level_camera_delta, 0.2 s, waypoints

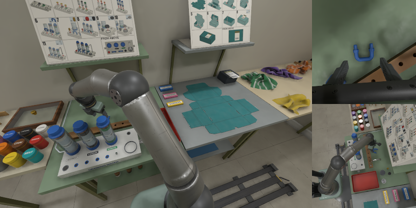R -337 542 473, 4 98 19, 97 0 -23, 71. Base. Camera 603, 0 69 73, 100 0 0

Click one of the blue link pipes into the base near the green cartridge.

R501528505500500500500 B500500500
